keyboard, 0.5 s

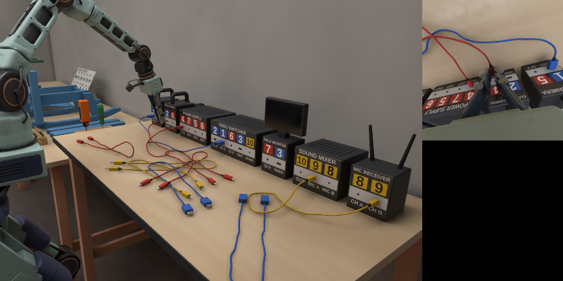R -213 339 1400, 23 96 18, -61 0 79, 11. Base. Camera 415, 0 30 95, 100 0 0

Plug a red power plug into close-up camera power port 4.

> d10 f9 w8 x11
